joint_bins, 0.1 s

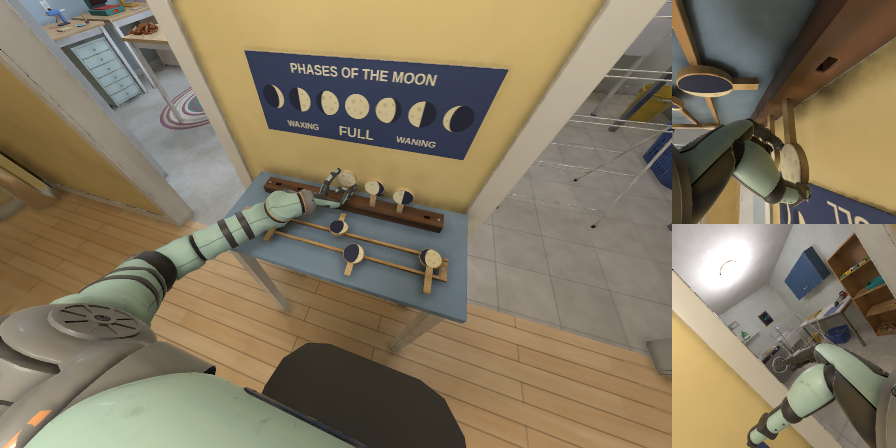R joints 9 130 27 134 -154 61 -6, 483 -224 1317, 80 59 -5, 59 -81 -3, 81, tips 13 -10 103, 18 89 104, 3 90 105. L joints 26 49 -32 99 -65 13 -33, 579 177 914, 86 -35 37, -1 72 70, 34, tips 13 -7 104, 13 -69 105, 5 -38 53. Torso joints 232. Base. Head 20 46. Camera 138 27 1347, 54 23 -81, 34 -94 -5

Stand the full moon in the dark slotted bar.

128 128 128 128 128 128 128 255 128 128 128 128 128 128 128 128 128 127 126 129 127 128 130 125 57 128 128 128 128 128 128 128 128 128 128 128 128 128 128 128
